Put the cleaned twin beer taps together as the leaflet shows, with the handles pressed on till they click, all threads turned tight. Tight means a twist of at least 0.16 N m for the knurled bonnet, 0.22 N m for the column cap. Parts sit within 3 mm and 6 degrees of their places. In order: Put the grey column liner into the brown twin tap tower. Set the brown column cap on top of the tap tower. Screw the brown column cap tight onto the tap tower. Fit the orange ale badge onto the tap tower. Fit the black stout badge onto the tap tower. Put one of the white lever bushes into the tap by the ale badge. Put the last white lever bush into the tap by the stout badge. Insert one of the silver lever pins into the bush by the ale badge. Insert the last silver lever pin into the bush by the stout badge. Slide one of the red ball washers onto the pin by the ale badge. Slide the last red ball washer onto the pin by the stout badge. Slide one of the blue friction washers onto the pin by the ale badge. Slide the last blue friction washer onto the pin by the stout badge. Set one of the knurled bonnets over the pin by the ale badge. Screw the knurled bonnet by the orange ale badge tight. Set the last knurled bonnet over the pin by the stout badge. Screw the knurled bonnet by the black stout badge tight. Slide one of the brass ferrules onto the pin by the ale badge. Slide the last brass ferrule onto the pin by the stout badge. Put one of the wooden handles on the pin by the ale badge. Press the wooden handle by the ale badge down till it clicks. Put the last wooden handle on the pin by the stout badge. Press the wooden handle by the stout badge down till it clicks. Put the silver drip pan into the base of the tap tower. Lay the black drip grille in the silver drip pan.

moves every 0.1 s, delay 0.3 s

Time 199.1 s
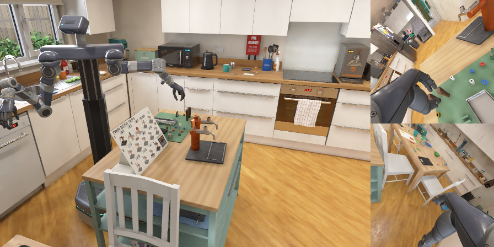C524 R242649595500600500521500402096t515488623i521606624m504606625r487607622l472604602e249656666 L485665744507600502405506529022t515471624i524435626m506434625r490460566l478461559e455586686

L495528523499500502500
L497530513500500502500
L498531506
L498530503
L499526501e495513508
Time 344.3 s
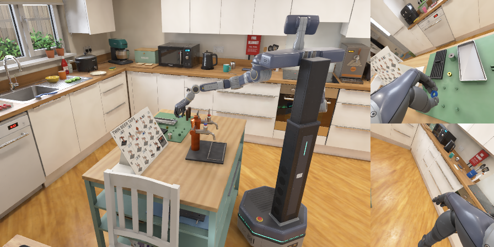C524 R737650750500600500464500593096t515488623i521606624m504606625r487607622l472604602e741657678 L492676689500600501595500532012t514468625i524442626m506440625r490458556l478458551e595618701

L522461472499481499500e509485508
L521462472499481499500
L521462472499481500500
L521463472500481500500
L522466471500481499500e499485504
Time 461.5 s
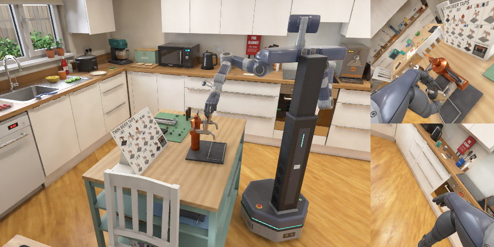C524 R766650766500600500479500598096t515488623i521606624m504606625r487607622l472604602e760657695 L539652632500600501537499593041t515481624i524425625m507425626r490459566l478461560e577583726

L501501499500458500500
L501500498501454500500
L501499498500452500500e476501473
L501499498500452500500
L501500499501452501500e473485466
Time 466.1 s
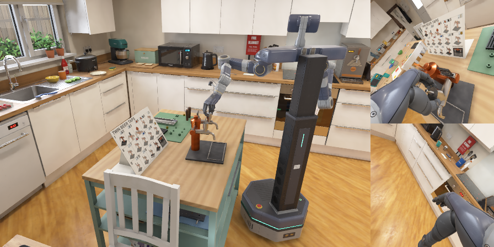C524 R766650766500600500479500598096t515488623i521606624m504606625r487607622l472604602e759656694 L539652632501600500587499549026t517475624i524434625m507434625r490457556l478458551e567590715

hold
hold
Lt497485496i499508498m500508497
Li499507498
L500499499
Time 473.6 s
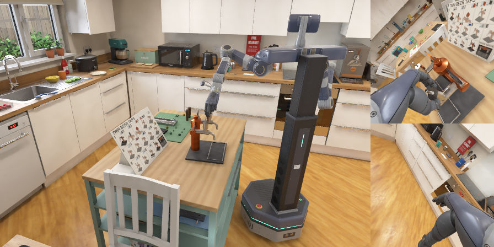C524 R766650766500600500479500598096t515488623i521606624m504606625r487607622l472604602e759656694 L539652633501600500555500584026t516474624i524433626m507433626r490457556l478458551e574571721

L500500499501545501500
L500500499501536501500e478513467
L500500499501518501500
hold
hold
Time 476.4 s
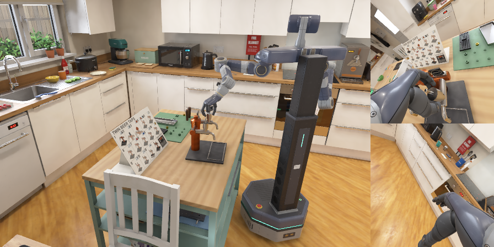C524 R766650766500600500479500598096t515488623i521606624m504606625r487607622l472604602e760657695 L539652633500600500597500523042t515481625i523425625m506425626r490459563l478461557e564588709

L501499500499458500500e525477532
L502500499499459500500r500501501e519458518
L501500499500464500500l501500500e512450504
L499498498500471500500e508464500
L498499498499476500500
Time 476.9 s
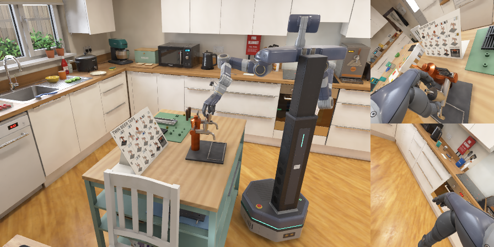C524 R766650766500600500479500598096t515488623i521606624m504606625r487607622l472604602e760657694 L539653633501600500572499569042t515481625i523425625m506425626r490459566l478461559e573577721

L499499499499477500500
L500500500500474500500e505533513
L501500500500468500500
L502499498500464500500e499536501
L501499497500460500500
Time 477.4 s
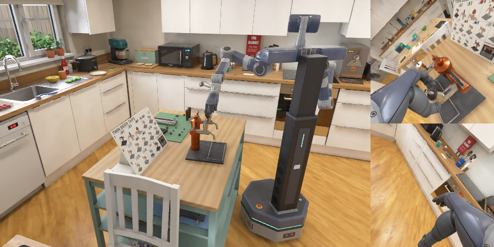C524 R766650766500600500479500598096t515488623i521606624m504606625r487607622l472604602e759656694 L539653633500600500528500596042t515481625i523425625m506425626r490460566l479461559e576577725

L501500497500456500500e484519483
L501500498500453500500
L500499499500452500500e476505469
L501500500501452500500
L501500500501452501500e475496459
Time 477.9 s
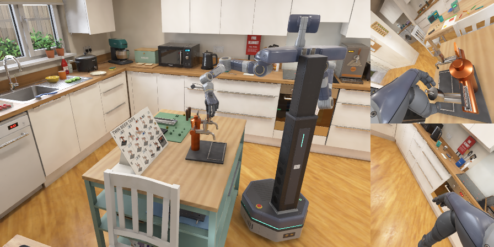C524 R766650766500600500479500598096t515488623i521606624m504606625r487607622l472604602e760657694 L539653633500600500455500589042t515481625i523425625m506425626r490460566l479461559e570592719

L501500499501452501500
L500500499501454501500e481492457
L501500499501469501500
L501499500501488501500
hold
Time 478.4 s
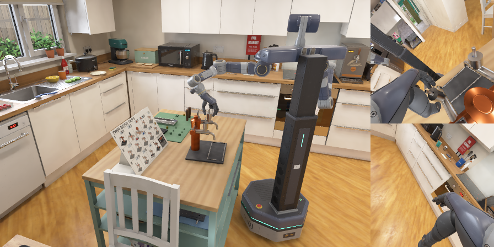C524 R766650766500600500479500598096t515488623i521606624m504606625r487607622l472604602e759656694 L539653632500600499401500511042t515481625i523425625m506425626r490460566l479461559e558590697

hold
hold
hold
hold
hold
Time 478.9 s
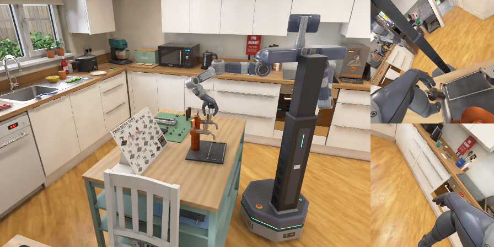C524 R766650766500600500479500598096t515488623i521606624m504606625r487607622l472604602e759656694 L539653633500600500400500500042t515481625i523425625m506425626r490460566l479461559e557590694

hold
Lt500497500i500502500m500503500
Lt500495500i500505500m500505500
Lt500495500m500505500
Lt500495500i500505500m500506500
Lt500499500i500505500m500506500
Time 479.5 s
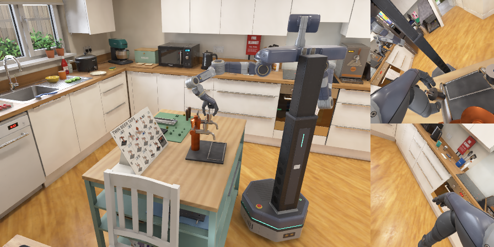C524 R766650766500600500479500598096t515488623i521606624m504606625r487607622l472604602e759656694 L539653633500600500400500500037t515479625i523427625m506427626r490460566l479461559e557590694

Lt500501500i500505500m500506500
Li501500500m500506500
Lt501491498i500502499m500503498
L501500499t501482496i499505498m500505497r500500497l500500498
Lt502480495i499508498m500506496
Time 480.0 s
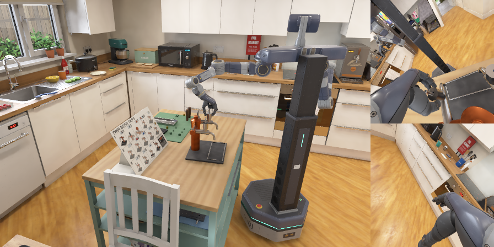C524 R766650766500600500479500598096t515488623i521606624m504606625r487607622l472604602e759656694 L539653633500600500400500500030t515478625i524433626m506434626r490460566l479461559e557590694

Lt501484496i499506498l501500497
Lr500500497e500504500
Lt502484496i499507498l501500498e501511501
Lm500507498r500500497l500500498e501516500
L502499498500510500500t502482496i499508499m500508498r500500497l500500498e504519507
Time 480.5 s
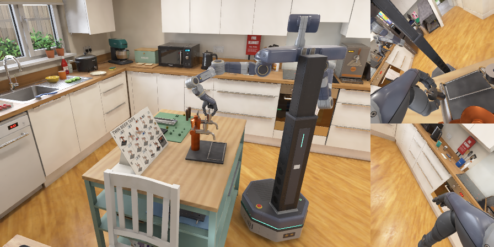C524 R766650766500600500479500598096t515488623i521606624m504606625r487607622l472604602e759656694 L539653633500600500400500500027t515475624i524433625m506434625r491460563l479461556e558590695

L502500498500530500500t502480495i499509498m500509497l500500498
L502500499500543500500t502478494r499499497l500500498
L502500499500547500500l500499498e523513540
L501500498500548500500
L501500498500548500500r500499499l500499499e527509536
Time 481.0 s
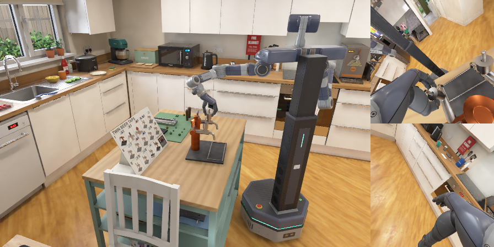C524 R766650766500600500479500598096t515488623i521606624m504606625r487607622l472604602e759656694 L539653633500600501411499546026t516475624i524434625m506435625r490460558l479460553e563600704

L501500498500548500500
L501500498500547500500e525501528
L501500498499545500500t500479494r500499499l500499499
L501500499499543500500e514491515
L501500499500540500500
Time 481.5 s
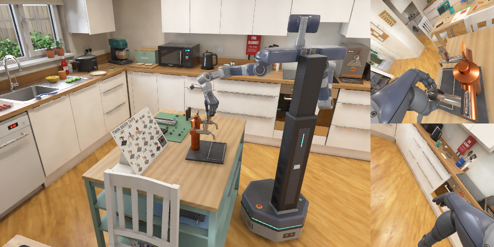C524 R766650766500600500479500598096t515488623i521606624m504606625r487607622l472604602e760657694 L539653633500600501473499596026t516475624i524434625m506435625r490459557l478459552e576603723

L501500499500538500500e502499501
L501500498500538500500e502527494
L501500498500541500500e501552481
L500500499500545500500e495552470
L500500499501548500500
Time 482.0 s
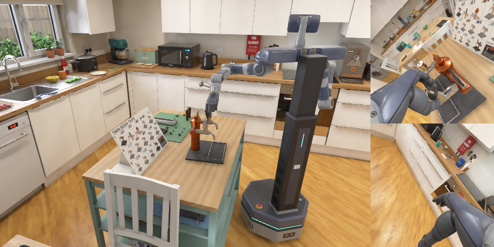C524 R766650766500600500479500598096t515488623i521606624m504606625r487607622l472604602e759656694 L539653632501600500547500588026t517475624i524433625m507435625r490458556l478458551e580605726

L500500499501548500500
L500500499501536501500
L501500500501517501500
hold
hold
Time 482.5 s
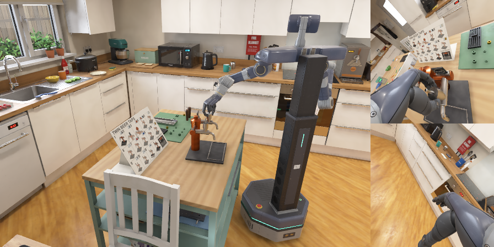C524 R766650766500600500479500598096t515488623i521606624m504606625r487607622l472604602e760657694 L539653632500600499596500527026t517474624i524433625m507434625r490458556l478458551e573621709

Lt498480494i498510497m499510496r499499500
hold
hold
hold
hold
Lt499486496i499507498m500507497
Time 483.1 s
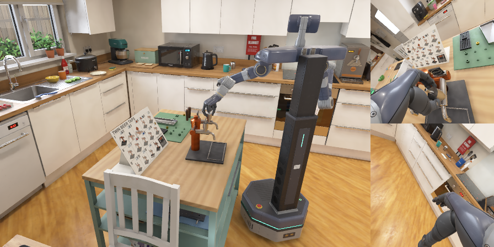C524 R766650766500600500479500598096t515488623i521606624m504606625r487607622l472604602e760657694 L539653632500600499597500523026t516474624i524433625m506434625r490457556l478458551e573622708

Lt500496499i500502499m500502499
Lt500501500i500499500m500499500
Lt500502500i500498500m500498500
Lt500503500i500497500m500497500
Lt500504500i500496500m500495500
Lt500505500i500494500m500493500r500501504l500500503
L500499500i500496500l500501504
Lm501497500r500502507l501502506
Ll501501503
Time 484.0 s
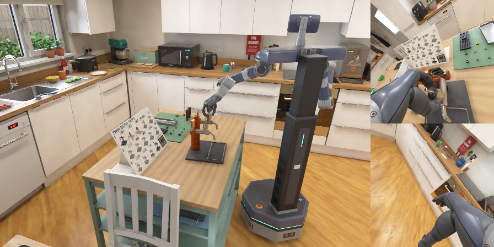C524 R766650766500600500479500598096t515488623i521606624m504606625r487607622l472604602e760657694 L539653632500600499597500523035t515478624i524428625m506429625r489457556l478458551e573622708

Lr500499503
Lr500500502l500500502
L501500499500495500500r500500502
L501500499501476500500r500501502e512493522
L501500499501459500500
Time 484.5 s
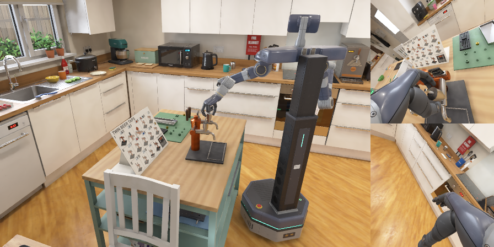C524 R766650766500600500479500598096t515488623i521606624m504606625r487607622l472604602e760657694 L539653633500600499597500523042t515481624i524425625m506425625r490459563l478460557e573622708

L501500500500454500500l501501501e523483538
L501499499499454500500r500500501e517476532
L500499499499456500500
L500499498499457499500
L500499498499456499500
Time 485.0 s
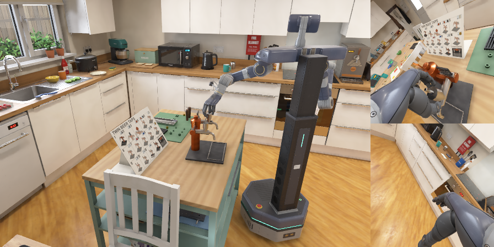C524 R766650766500600500479500598096t515488623i521606624m504606625r487607622l472604602e759656694 L539653633500600501567499574042t515482624i524425625m507425625r490460566l478461559e581614723

L500500499499455500500
L500500498500454500500
L501499498500451500500
L501499498500449500500e472489474
L501500498500449500500e468479470
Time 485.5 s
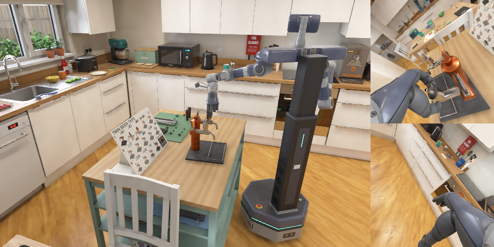C524 R766650766500600500479500598096t515488623i521606624m504606625r487607622l472604602e759656694 L539653633500600500490500599042t515482624i524425625m507425625r490460566l479461559e579611723

L500500499500450500500
L500499499500450500500e472482461
L502499499500449500500e473470459
L502500499501449500500e477457458
L501499500501456501500e482462460
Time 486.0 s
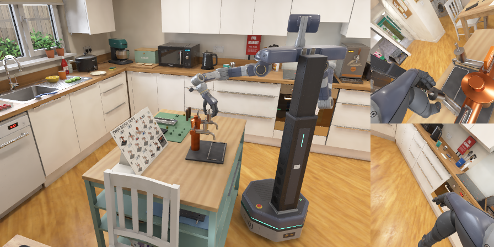C524 R766650766500600500479500598096t515488623i521606624m504606625r487607622l472604602e760656694 L539653633500600500413501549042t515482624i524425625m507425625r490460566l479461559e563603705

L500499499500475501500
hold
hold
hold
Lt500495500i499504500m500505500
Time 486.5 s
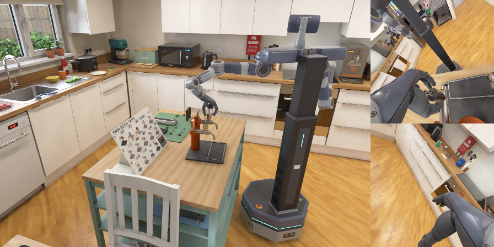C524 R766650765500600500479500598096t515488623i521606624m504606625r487607622l472604602e760657695 L539653632500600500402500480042t515482624i524425625m507425625r490460566l479461559e556589689

hold
Li500504500m500505500
Lt499496500i500504500m500505500
Lt500501500i500504500m500505500
Lm500505500
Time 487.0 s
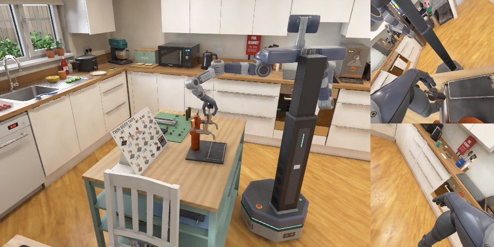C524 R766650766500600500479500598096t515488623i521606624m504606625r487607622l472604602e760657695 L539653633500600500402500480034t515478624i523428625m507429625r490460566l479461559e556589690

Li500504500m500502500
Lm500500499
Li500504500
Lt500493499i500501500m500504499r500500499
Lt501485497i499505499m499508498r500500497l500500498
Lt501484497i499506498m499508498l501500497
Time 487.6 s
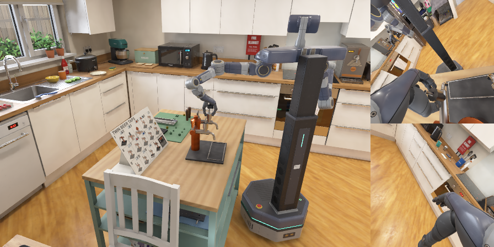C524 R766650766500600500479500598096t515488623i521606624m504606625r487607622l472604602e760657695 L539653633500600500402500480030t515479624i524434625m507433625r490460566l479461559e556589690

L501499499500506500500t501483496i499508498m499509497r500500497
L501500499500524500500m500509497r500500497l501499497e506502520
L501500499500540500500t501482496i499509498m500510497r500500497
L501500500500546500500r500500497l500500498e517508542
L501500500500547500500t501481495i499510497m500511496r500500497l500500498e521504544
L501500500500548500500t500478493i498511496m500512495l500500498
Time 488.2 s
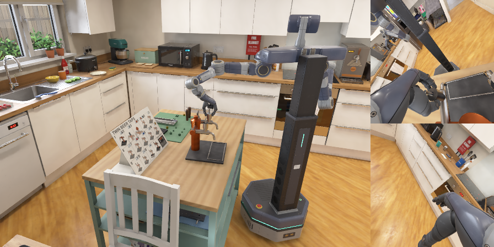C524 R766649766500600500479500598096t515488623i521606624m504606625r487607622l472604602e759656694 L539653633500600500400500505026t516476624i524435625m506435625r490460562l479460556e559591698

L501500499500548500500t500475492i498512496m500513495r500499497l500499498e525502538
L500500499500547500500l500499498
L500500500500547500500e523492528
L501500500500547500500r500499499l500499499
L501500500500545500500e514471515
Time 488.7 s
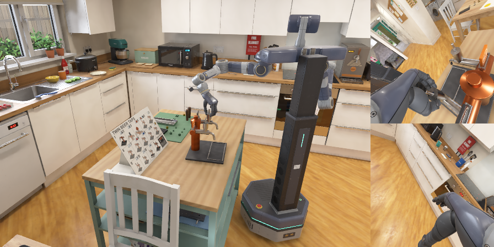C524 R766650766500600500479500598096t515488623i521606624m504606625r487607622l472604602e759656694 L539653632500600500450500587025t517476624i524435625m506436625r490459558l478459552e571592720

L501500500500536500500e505461503
L501501500501527501500t499476492r500499499
L501501501501525501500e496458487
L500500501501524500500e495465485
L500501501501523500500t496477493i498513496m500513494r499499499e495484490
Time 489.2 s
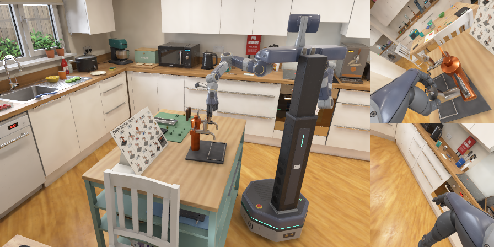C524 R766650766500600500479500598096t515488623i521606624m504606625r487607622l472604602e759656694 L539653632501600500518500598025t518475624i524435625m506436625r490459557l478458551e576576725

L501501501501524500500e495508498
L500501501500524500500t493477493e495527503
L500500501501527500500e493545504
L500500502501536500500t490477493m500512495e487553493
L499500502501540501500
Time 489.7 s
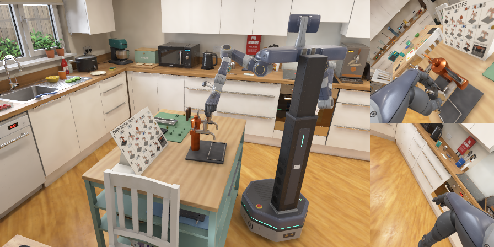C524 R766650766500600500479500598096t515488623i521606624m504606625r487607622l472604602e760657694 L539653632501600499558500582025t521475624i524434625m506436625r490457556l478458551e574573721

L499500502501526501500t486478492i499516495
L501500501501510501500
hold
Lt490477492i498514496
L500500502501506500500
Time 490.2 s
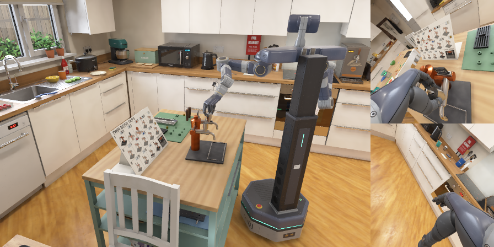C524 R766650766500600500479500598096t515488623i521606624m504606625r487607622l472604602e760657694 L539653632500600498590501543025t519474624i524434625m505436625r489457556l478458551e568589716

L500500502501525499500
L500500502502540499500e477510461
L500500503502529500500
L500500506502512501500t503484495i498517494
Lt513483496i498516496m500509497
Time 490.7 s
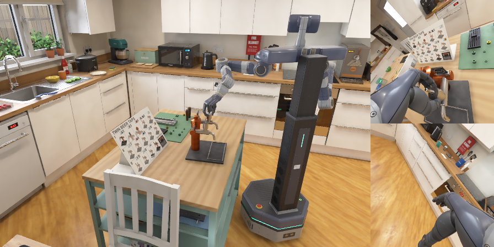C524 R766650766500600500479500598096t515488623i521606624m504606625r487607622l472604602e760656694 L539653631501600498598500521023t511473623i524432626m505438625r489457556l478458551e563592707

L503499508i498515496
Lt509488497i499510497m500505498
L502500508502501499500t502497499i499504499m500502499
Lt499502499i500500499m500499499
Lt499503499i500499499m500498499
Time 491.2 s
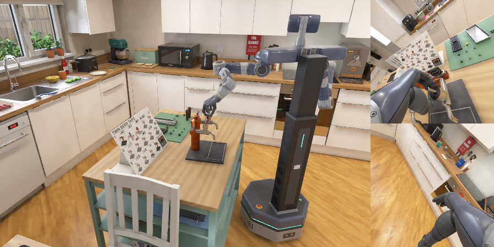C524 R766649765500600500479500598096t515488623i521606624m504606625r487607622l472604602e760656694 L539653630499600498600501504011t505464621i524434626m506443624r489457556l478458551e561593704

Lt500504500i500498499m500497499
Lt501505501i500497500m500495500r500500501
Lt506513503i500491500m501484501r500501502l500500503
Lt509513503i500491500m502482501r500502506l500501504
Lt511512503i500495500m502484500r500501504l501502506
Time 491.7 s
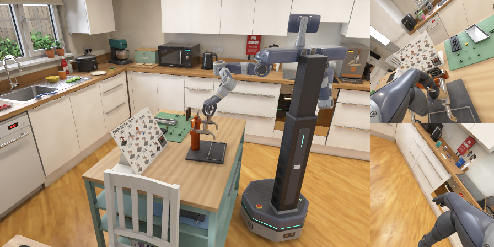C524 R766649765500600500479500598096t515488623i521606624m504606625r487607622l472604602e760656694 L539653631500600498600500504018t503468620i524430625m505439624r489457556l478458551e561593704

Lt507505501i499500500m501496500r501503504l501501503
Li500502500m500502501r501502504
Ll500500502
Li500501500r500500502
Lr500499501
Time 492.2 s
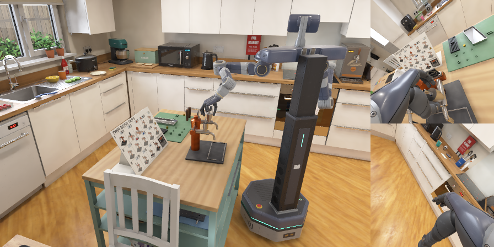C524 R766650766500600500479500598096t515488623i521606624m504606625r487607622l472604602e760656694 L539653633500600499600500503046t514483624i524423625m507421625r490460562l478460557e562593705

L501496500r499499502l501501502
L501485499
L500472500
Re500500499 L499458503e502477506
L498450509e506471512
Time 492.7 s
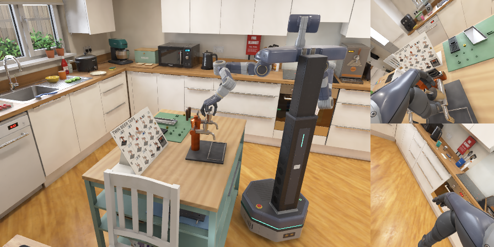C524 R766650766500600500479500598096t515488623i521606624m504606625r487607622l472604602e760656694 L539652633500600500600500503043t514482624i524424625m507424626r490460565l479461559e562592705

L496451518e512474520
L493456527
L490461535
L488467540
L486473543e530496533
